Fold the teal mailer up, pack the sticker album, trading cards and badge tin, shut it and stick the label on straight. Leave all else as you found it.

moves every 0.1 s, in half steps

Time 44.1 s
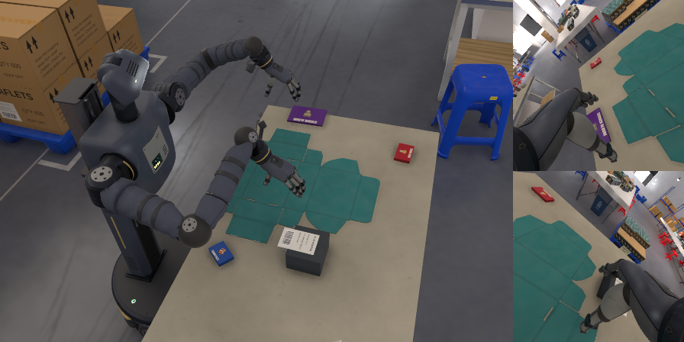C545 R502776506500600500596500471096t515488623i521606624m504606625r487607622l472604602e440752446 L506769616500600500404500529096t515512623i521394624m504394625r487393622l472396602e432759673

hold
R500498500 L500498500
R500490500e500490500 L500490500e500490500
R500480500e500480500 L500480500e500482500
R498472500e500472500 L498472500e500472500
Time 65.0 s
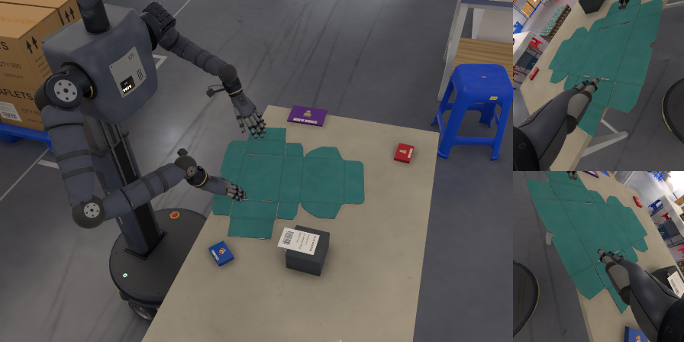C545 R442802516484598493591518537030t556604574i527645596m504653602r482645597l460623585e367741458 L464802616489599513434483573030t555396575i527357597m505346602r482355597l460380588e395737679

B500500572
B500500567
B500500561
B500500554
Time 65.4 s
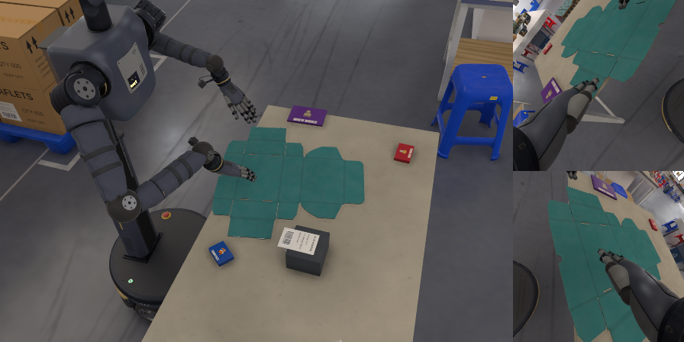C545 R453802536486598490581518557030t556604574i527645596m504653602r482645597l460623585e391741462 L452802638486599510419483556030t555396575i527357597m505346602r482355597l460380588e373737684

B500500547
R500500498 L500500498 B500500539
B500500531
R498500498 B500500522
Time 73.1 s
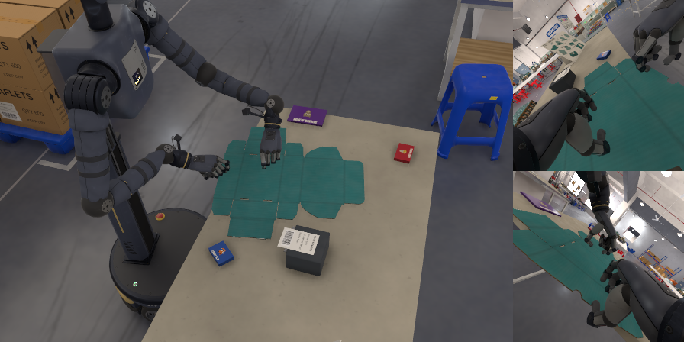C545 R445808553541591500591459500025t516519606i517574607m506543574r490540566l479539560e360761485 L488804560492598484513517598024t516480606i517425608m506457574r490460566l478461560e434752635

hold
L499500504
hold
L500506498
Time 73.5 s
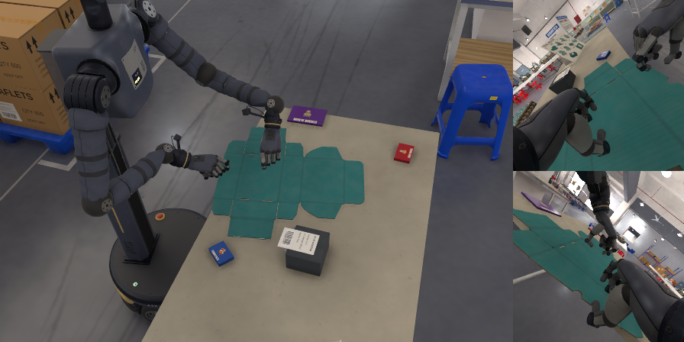C545 R444808553541591500591459500025t516519606i517574607m506543574r490540566l479539560e360761485 L487805560492598483513518598024t516480606i517425608m506457574r490460566l478461560e434752635

L500526498
L500548500
L500554502
L500548500
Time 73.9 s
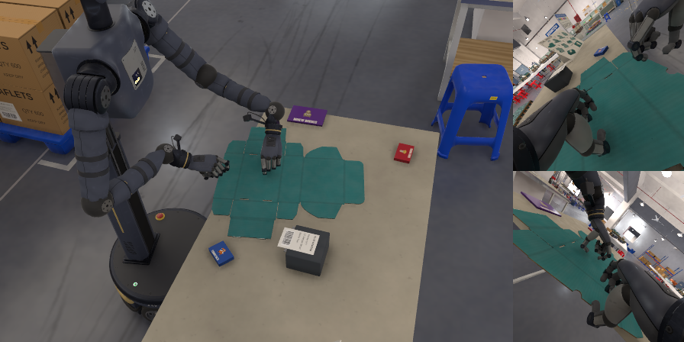C545 R444808553541591500591459500025t516519606i517574607m506543574r490540566l479539560e360761485 L488812560492598484513517598024t516480606i517425608m506457574r490460566l478461560e433752632

L500542498
L496546499
L494548499
Lt498503502
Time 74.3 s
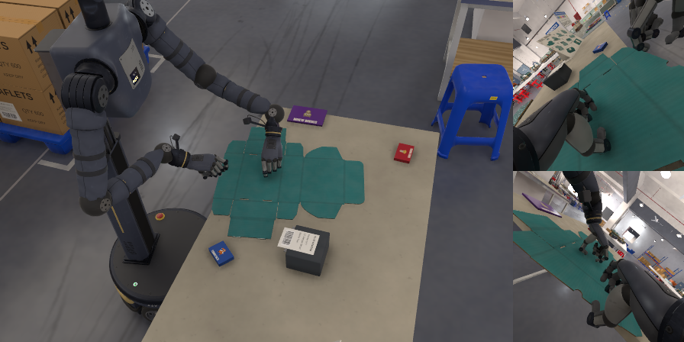C545 R443808554541591500591459500025t516519606i517574607m506543574r490540566l479539560e360761485 L488815560494599484512516598022t518478605i517425608m506457574r490460566l478461560e434751630

Lt498504503
Lt498505503
R507506495 L492544500t496505503
R512524492500500500500 L488544506
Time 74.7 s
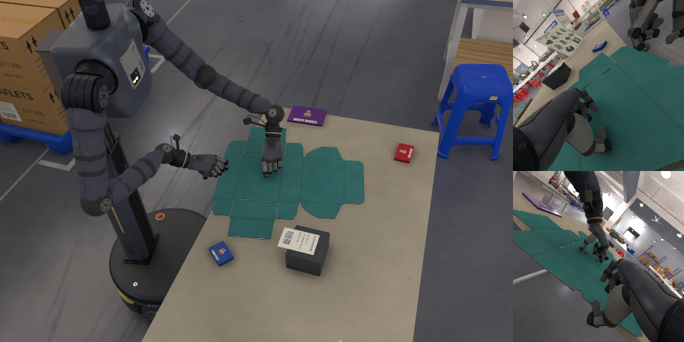C545 R444808553541591500591459500025t516519606i516574607m506543574r490540566l479539560e360761485 L488815560495599485512515598023t519478605i517425608m506457574r490460566l478461560e434752630

R519544488 L487542511t496506504
R525548491500500498500 L487542511t496506504
R526538494 L490542510t497508504
R531518497 L491542510
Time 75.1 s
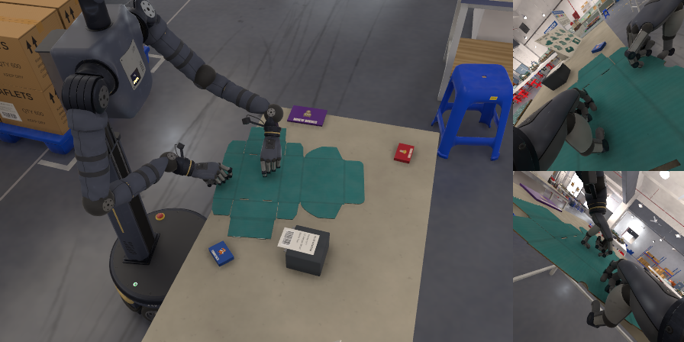C545 R447817551542591500591458500025t516519606i516574607m506543574r490540566l479539560e362762486 L487815561495599485513515598021t515477605i517425608m506457574r490460566l478461560e433753631

R536496496500500498500 L493542511497500505500t499510504
R531468497501500496500
R525446498501500494500t501500500e509496486 Lt500512504
R532436495499504494500t501501500e515498489 Lt500513504
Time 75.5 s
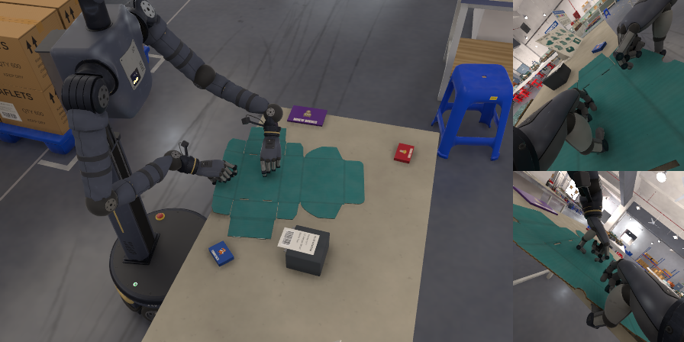C545 R452813551545590500590455500026t516518607i516574607m506543574r490540566l479539560e364762486 L487815561495599485512516598021t515477606i517425608m506457574r490460566l478461560e433753632

R547436492500510498500
R566448491501516506500 Lt501514504
R577466487501520513500t500503498
R582486484502526517500 Lt502514503
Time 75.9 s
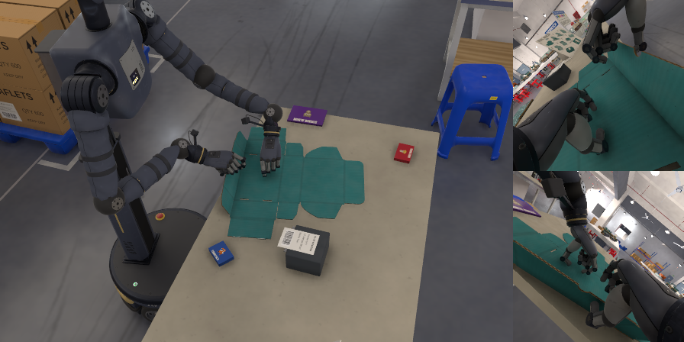C545 R462800549543590496590457490026t518518607i516574607m506543574r490540566l479539560e370763489 L487815560495599485512516598022t515478607i517425608m506457574r490460566l478461560e433753632

R580502483502530519500t500503498e560512551 Lt502515502
R573518486503528521500t499503499 Lt503515502
R569528487506526520500t499503499 Lt503516502
R558538487506522520500 L493546513t503516501
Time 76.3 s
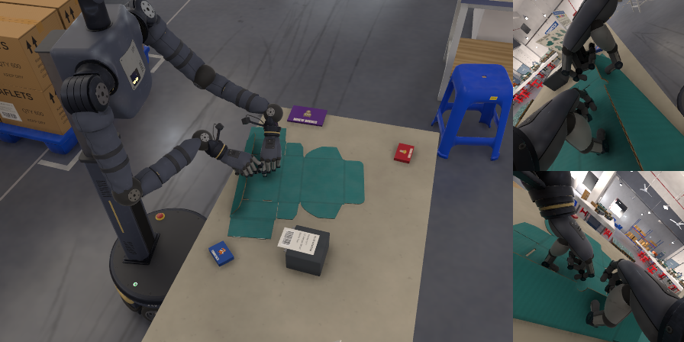C545 R476803545528596492591470471025t517519606i516574607m506543574r490540566l479539560e382765500 L488814560495599485512516598023t516479607i517425608m506457574r490460566l478461560e433753632

R542538489504514517500 Lt503516501
R512510494501500504500 Lt504515500
R481488502495488493500 Lt504513500
R461478508494482488500e462498460 Lt504512499
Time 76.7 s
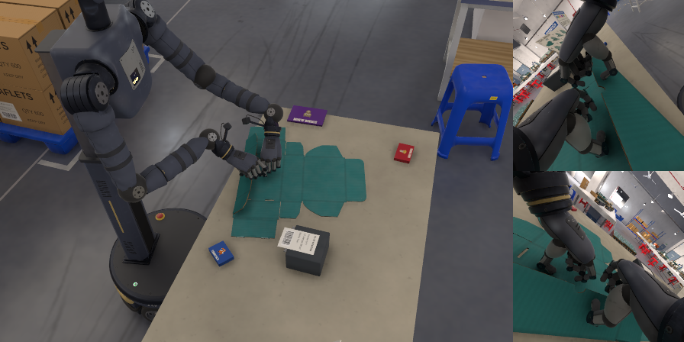C545 R477803545525597493592474469023t517521605i516574607m506543574r490540566l479539560e383765501 L488814560495599485513516598026t515482608i517425608m506457574r490460566l478461560e433753631

R448476513496478491500e459496454
R444480512497476495500t500499501e459494454 Lt503511498
R445482508500478502500e463490455 L490548518t504510498
R455472481501488513500e476484451 Lt504509498
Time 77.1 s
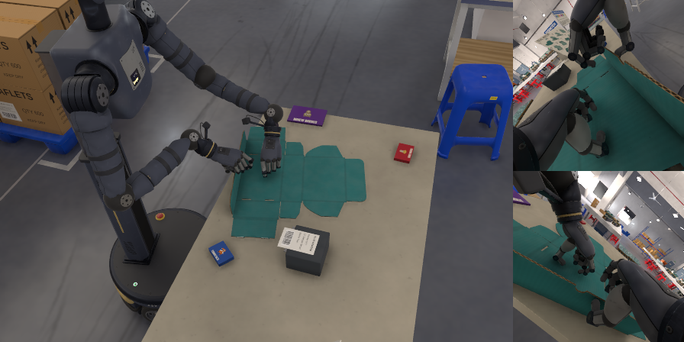C545 R464798547530595496594470485024t517520606i516574607m506543574r490540566l479539560e375764491 L488814560495599485513515598026t514482607i517425608m506457574r490460566l478461560e433753631

R469462458503496521500t499499500 Lt504508498
R485472466502498517500 Lt504508498
hold
hold
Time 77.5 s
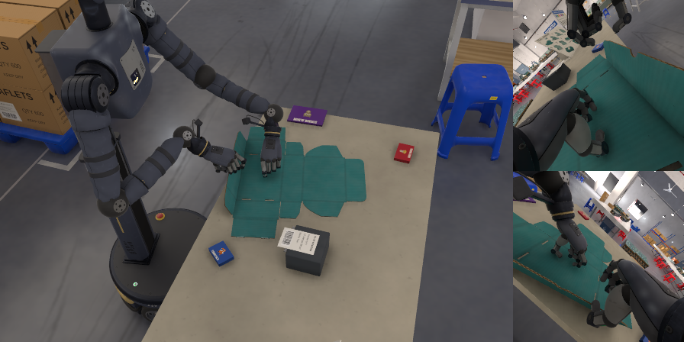C545 R458792541521598498597479487025t516519606i516574607m506543574r490540566l479539560e373761484 L488815560495599485513515598024t514480605i517425608m506457574r490460566l478461560e433752631

R506504501
hold
hold
R508504500 Lt504510500
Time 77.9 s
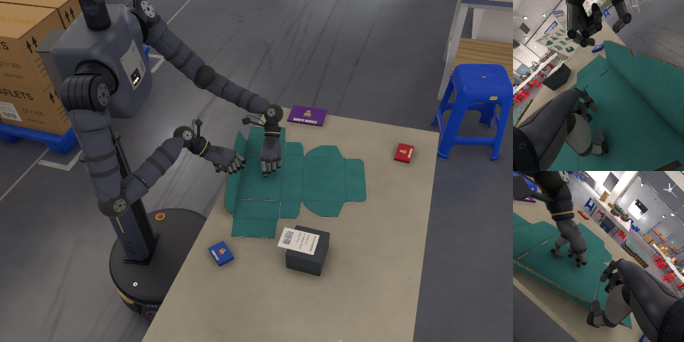C545 R458792541521598497597479487025t516519606i516574607m506543574r490540566l479539560e373761484 L488815560495599485513515598024t514480605i517425608m506457574r490460566l478461560e433752631

R511506498
R510506500
hold
hold
hold
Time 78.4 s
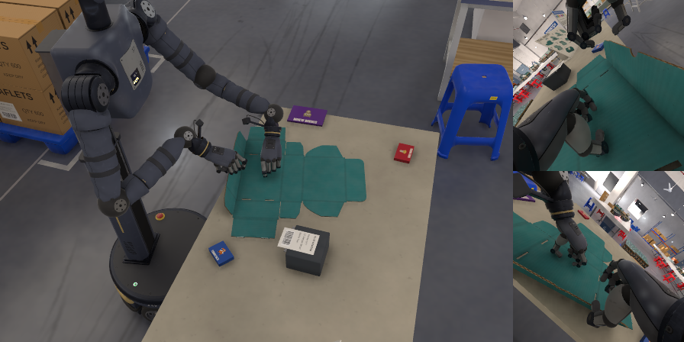C545 R459793541521598497597479487025t516519606i516574607m506543574r490540566l479539560e374761484 L488815560495599485513515598024t514480605i517425608m506457574r490460566l478461560e433752631

R498502456502500511500t499493505i499507506 L489542512496500501500
R489500413502498519500t499489512i499512513 L489542512495500497500
R485498394503498523500t499490512e489450407 L489542512495500495500t504510501
R486502400503498523500 L489542512495500493500
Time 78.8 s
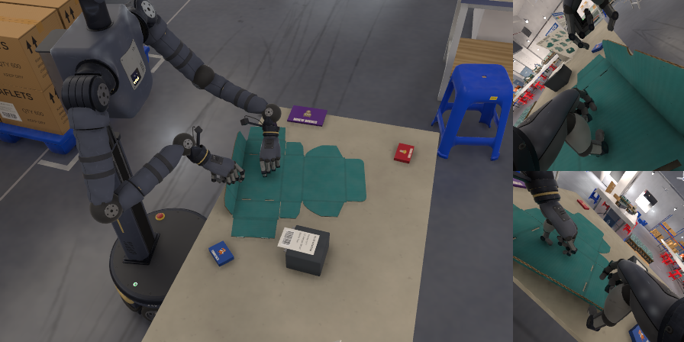C545 R456792527510600499599490487040t515510616i515586619m506543574r490540566l479539560e371755472 L488815560501599484514516598024t514480605i517425608m506457574r490460566l478461560e431754633

R493518423502498519500t499498502 L489542512495500493500
R501536453501498513500t499499501 L491544514495500493500
R509554478t500499500 L491544514495502493500
R518562492 L491544514496502491500
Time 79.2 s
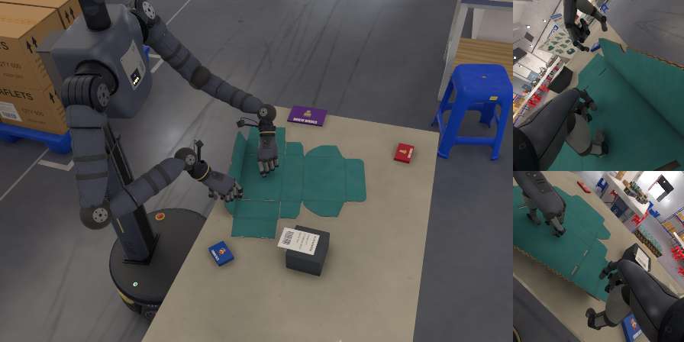C545 R454799515500600500599500489043t514508619i515587620m506543574r490540566l479539560e369749463 L488815560511598483516515598024t513480606i517425608m506457574r490460566l478461560e428756636

R534544495 L491544512496500489500
R553520492 L491544512494500488500
R566502489 L493544513494500488500
R572494492 L493544513495500487500
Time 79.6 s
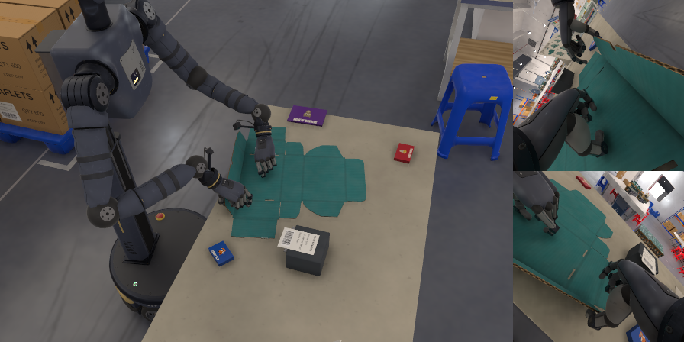C545 R463804513500600500599500489043t515507619i515587620m506543574r490540566l479539560e375751466 L488815560522596482517514597024t513480606i517425608m506457574r490460566l478461560e424758638

R573494504 L493544513493502484500t504509501
R570498518500500502500e560508526 L493544513493502484500
R559498538501500504500 L495544513494502488500
R547498554501500506500t500501501 Lt505509501
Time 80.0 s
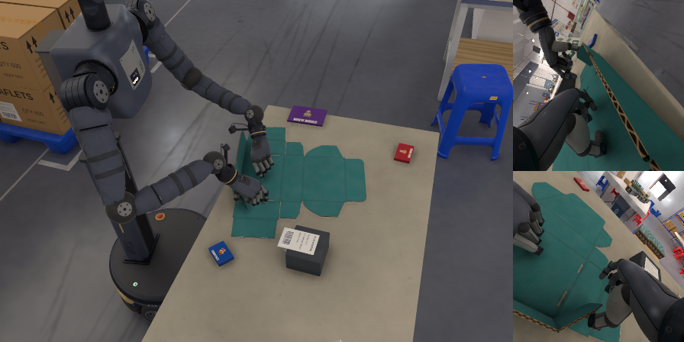C545 R476803516499600500599501489044t514506619i515587620m506543574r490540566l479539560e387753472 L487815560535592480519513597024t511480605i517425608m506457574r490460566l478461560e418760641

R531502562500500508500 Lt509510501
R515508567500500508500t502500501 L502542511497500503500t505509501
R501514566502500511500 Lt509510501
R490520563502500511500 L499542512t505509501
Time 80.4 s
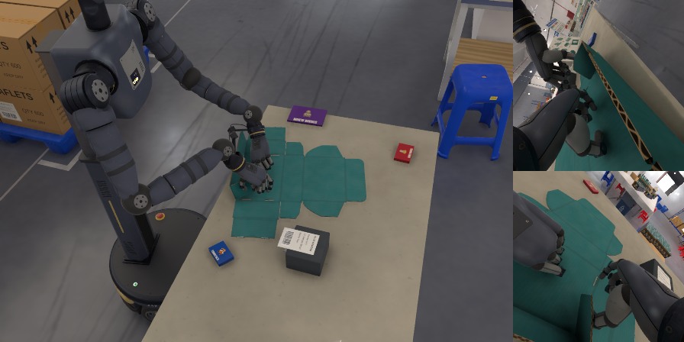C545 R479803528494600501599506489043t514507620i515587620m506543574r490540566l479539560e394756482 L487815560537591481519513597024t511480605i517425608m506457574r490460566l478461560e418760641

R479528557502500511500 Lt508510501
R476530544500500510500t502500499 Lt505509501
R497510512499500504500 Lt508510501
R526490477499500496500 Lt505509501
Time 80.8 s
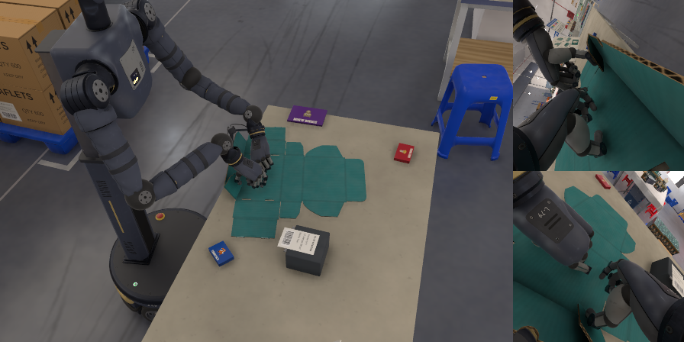C545 R473807538488599501599512489042t516508619i515587620m506543574r490540566l479539560e395759488 L487815560537591481519513597024t511480605i517425608m506457574r490460566l478461560e418760641

R537482455500500492500t501499500e506486466 Lt509510501
R530484449500500492500e500484463 Lt505510501
R523488446500502492500t500499500e490486463 Lt509510501
R518494447500502492500t499500500 Lt505509501
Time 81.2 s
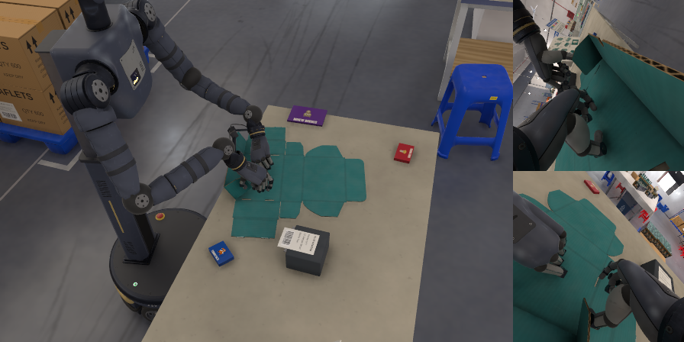C545 R479802528494600501599506489043t516507619i515587620m506543574r490540566l479539560e394755480 L487815560537591481519513597024t511480605i517425608m506457574r490460566l478461560e418760641

R512500468499500496500t499500500 Lt508510501
R509502490 Lt505509501
Lt509510501
Lt505509501
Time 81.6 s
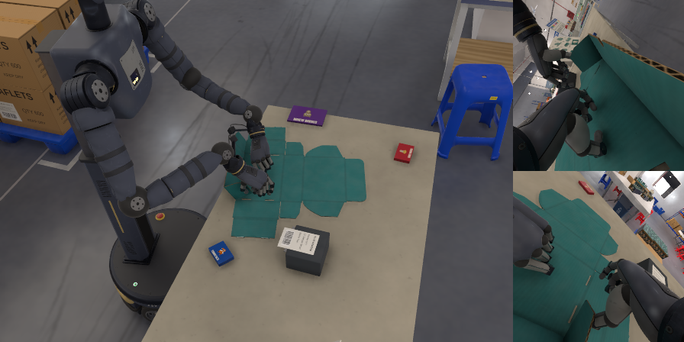C545 R480802524497600501599503489043t515507619i515587620m506543574r490540566l479539560e393755478 L487815560537591481519513597024t511480605i517425608m506457574r490460566l478461560e418760641

Lt509510501
Lt505509501
R508506502 Lt509510501
Lt505509501
Lt509510501
R508504502 Lt505509501
Lt509510501
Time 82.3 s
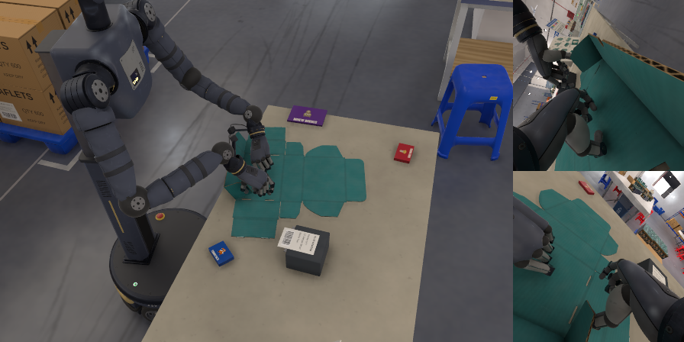C545 R480802524497600500599503489043t515507619i515587620m506543574r490540566l479539560e393755478 L487815560537591481519513597024t511480605i517425608m506457574r490460566l478461560e418760641

Lt505509501
Lt509510501
R508502494500492502500t500504494i500495493 Lt505509501
R508500483501478506500t500505492i500495492 Lt509510501
R510498474500468508500t500505492i500496492 Lt505509501
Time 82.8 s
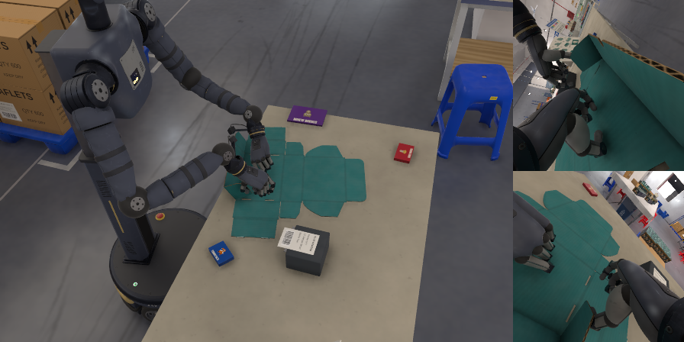C545 R480801522495600500600505496037t515510614i516582615m506543574r490540566l479539560e394753475 L487815560537591481519513597024t511480605i517425608m506457574r490460566l478461560e418760641

R511498472500466510500t500503500i500498500 Lt509510501
R510496474500464510500t501509499i501491498m500500497r500500498l500500498 Lt505509501
R510496474498464510500t500502500i500498499m501500500r500500499l500500499 Lt509510501
R509496471498466508500t500506498i500494497m500500498r500500498l500500498 Lt505509501
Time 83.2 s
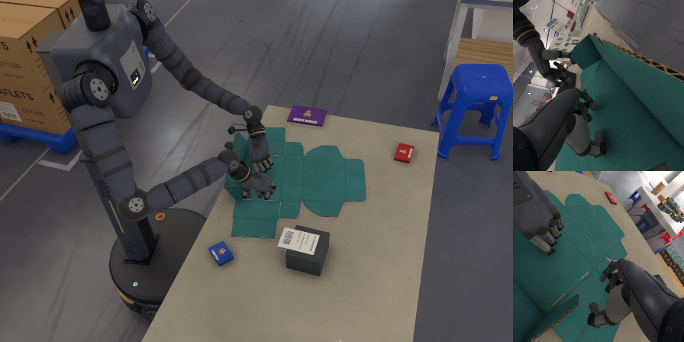C545 R480800516489599497597512522027t516517612i516575611m506544573r490540565l479539559e397746467 L487815560537591481519513597024t511480605i517425608m506457574r490460566l478461560e418760641

R508496473498466508500t500507498i500494498m500500497r500500497l501500497 Lt509510501
R508496473498466510500t500496498i500504500m500500501r500500501l500500501 Lt505509501
R510496474496464509500i499507500 Lt509510501
R509498471499464506500r500500502l500500502 Lt505509501
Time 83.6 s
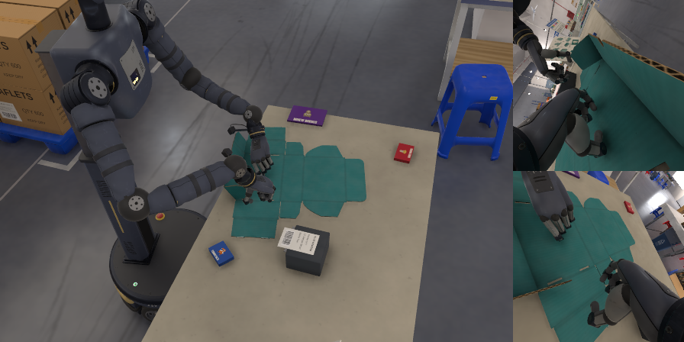C545 R480798511485599492589517543026t515519610i516575610m506543572r490540564l479539558e400740462 L487815560537591481519513597024t511480605i517425608m506457574r490460566l478461560e418760641

R506504466502466502500r500500501l500500501 Lt509510501
R499510459504466499500 Lt505509501
R495516452507466495500 Lt508510501
R494520447508468492500 Lt505509501
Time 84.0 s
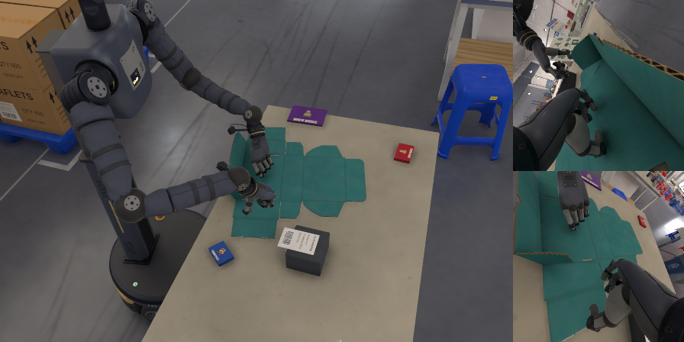C545 R479799501488599491572515568034t515513609i515580610m506543574r490540566l478539560e398736457 L487815560537591481519513597024t511480605i517425608m506457574r490460566l478461560e418760641

R492522445510468490500 Lt509510501
R494522454511472486500 Lt505509501
R500524465511480480500 Lt509510501
R501530478512490476500 Lt505509501
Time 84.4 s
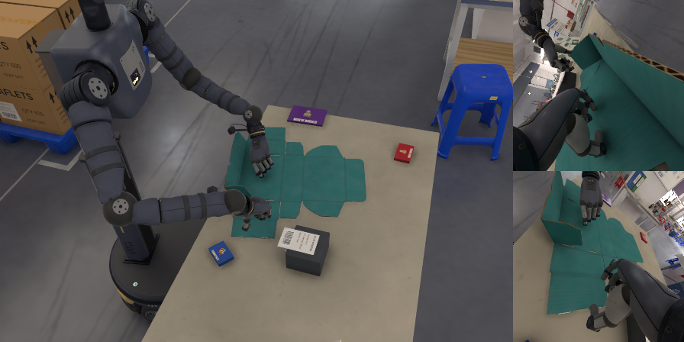C545 R477803492501600497558501581034t515513609i515580610m506543574r490540566l478539560e392735453 L487815560537591481519513597024t511480605i517425608m506457574r490460566l478461560e418760641

R501532488513496472500 Lt509510501
R502534492513500470500 Lt505509501
R504534493513502472500 Lt508510501
R505538495509502479500 Lt505509501
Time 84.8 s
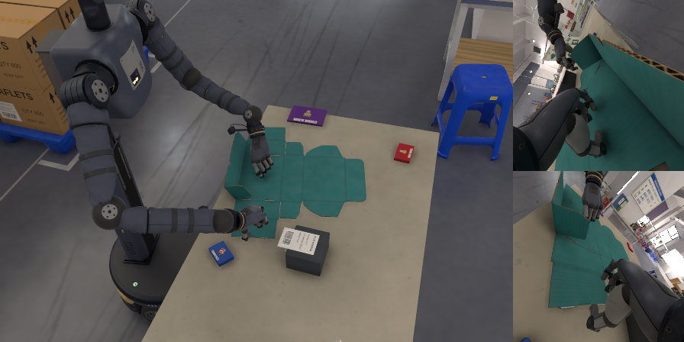C545 R477809489523597507556481581034t515513609i515580610m506543574r490540566l478539560e383739455 L487815560537591481519513597024t511480605i517425608m506457574r490460566l478461560e418760641

R506540501 Lt509510501
R507534506 Lt505509501
R509518512e507504504 Lt509510501
R509510516e506498499 Lt505509501
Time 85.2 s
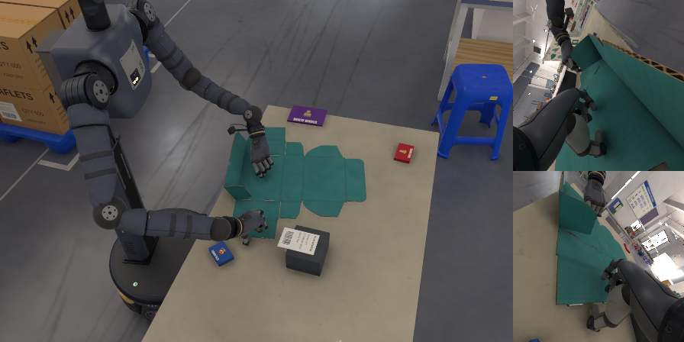C545 R477814490527596509555477580034t515513609i515580610m506543574r490540566l478539560e383743458 L487815560537591481519513597024t511480605i517425608m506457574r490460566l478461560e418760641

R508510518 Lt509510501
R505502513507500497500 Lt505509501
R504490509519498488500 Lt509510501
R504480509528496484500 Lt505509501
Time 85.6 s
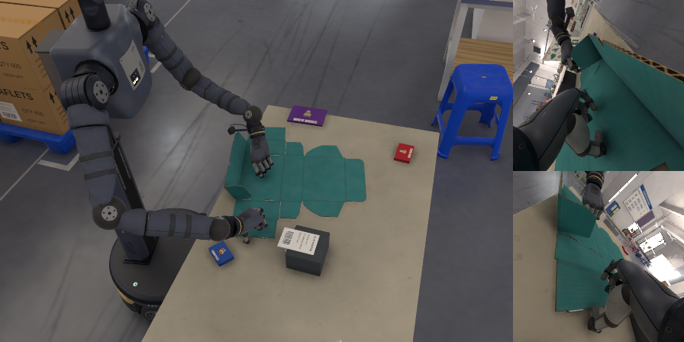C545 R478813492531594514554471579035t513512610i515580610m506543574r490540566l478539560e381744459 L487815560537591481519513597024t511480605i517425608m506457574r490460566l478461560e418760641

R502470509532492485500t503502500 Lt509510501
R502468511532486487500 Lt505509501
R503468513531482489500t504503499 Lt509509501
R502466517528480492500 Lt505509501
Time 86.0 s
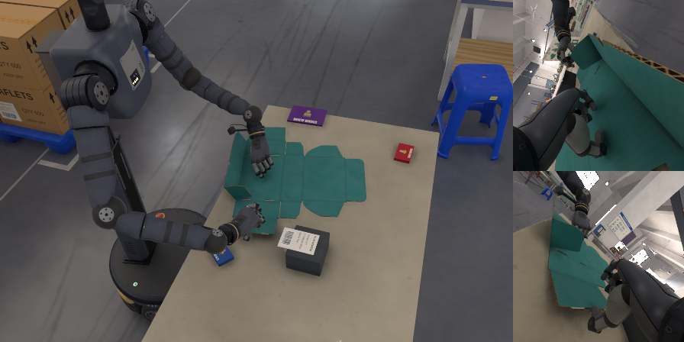C545 R477805493539585537543448574035t513512610i515580610m506543574r490540566l478539560e380748463 L487815560537591481519513597025t511481605i517425608m506457574r490460566l478461560e418760641

R503466521528476494500t504503499 Lt509509501
R503466523525472498500t504503499 Lt505509501
R504466526525470500500t505502499 Lt509509501
R502468527522468501500 Lt505509501
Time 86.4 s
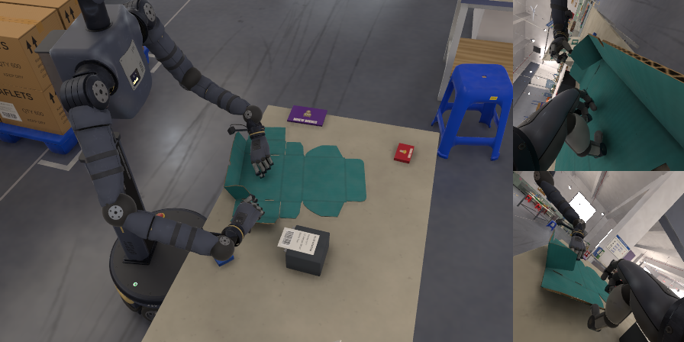C545 R476796496533575558527434570033t514514608i515580610m506543574r490540566l478539560e388748465 L487815560537591481519513597025t511481605i517425608m506457574r490460566l478461560e418760641

R503470530516466504500 Lt509509501
R506466538511466507500t503500501 Lt505509501
R508460547505466507500 Lt509510501
R509460560498472508500t501500501e529486498 Lt505509501
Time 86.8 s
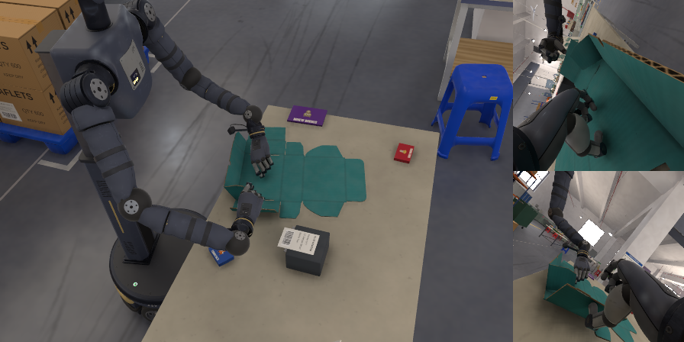C545 R475788504515570570512428569033t518514609i515580610m506543574r490540566l478539560e398745467 L487815560537591481519513597025t511480606i517425608m506457574r490460566l478461560e418760641

R511460566492484506500t500500501e510490494 Lt509510501
R513466571487494505500t499500501e495496493 Lt505509501
R516474575483498504500t498501500e497498495 Lt509510501
R517484578479500503500t498501500 Lt505509501
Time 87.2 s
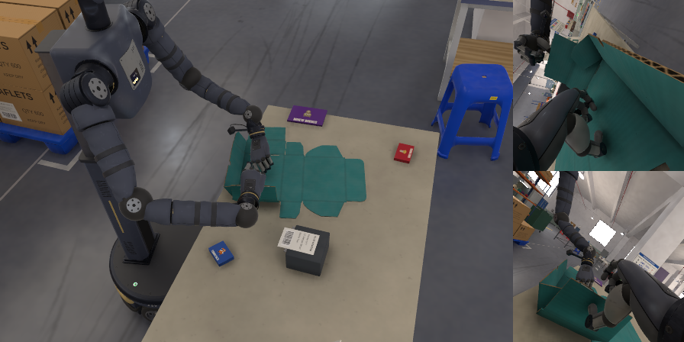C545 R476781517508575565508434575034t518513610i515580610m506543574r490540566l478539560e399744466 L487815560537591481519513597024t511480606i517425608m506457574r490460566l478461560e418760641

R517492578475500502500t498501500 Lt509510501
R517502580472500504500t498501500 Lt505509501
R516512582470500503500t498501500 Lt509510501
R514506548477500503500t498501500 Lt505509501
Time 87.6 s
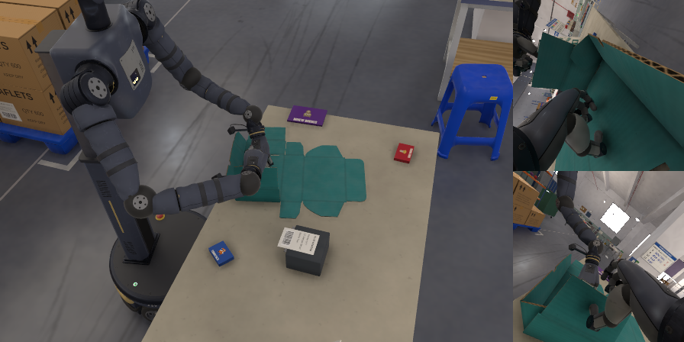C545 R478780535505588547509453588033t516514609i515580610m506543574r490540566l478539560e403743467 L487815560537591481519513597024t511480605i517425608m506457574r490460566l478461560e418760641

R509490490491500502500 Lt509510501
R503474441 Lt505509501
R498464418500500500500e478470454 Lt509510501
R499468432e483470459 Lt505510501
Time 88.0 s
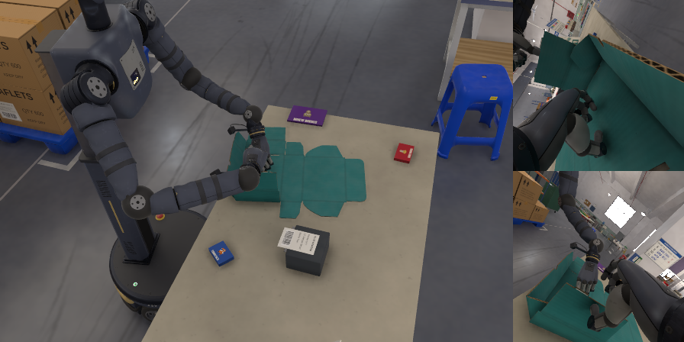C545 R477775526505590542510457590033t514514609i515580610m506543574r490540566l478539560e402739462 L487815560537591481519513597024t511480606i517425608m506457574r490460566l478461560e418760641

R505484468500500502500t501500500 Lt509510501
Lt505509501
Rt501499500 Lt509509501
Lt505509501
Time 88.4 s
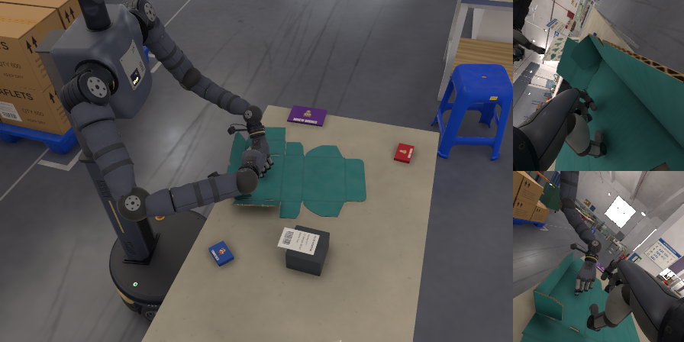C545 R476772523505590542510457590033t515514610i515580610m506543574r490540566l478539560e401737459 L487815560537591481519513597024t511480606i517425608m506457574r490460566l478461560e418760641

Lt509510501
Lt505509501
R508504500 Lt509510501
Lt505509501
Lt509510501
Lt505509501
R508506500 Lt509510501
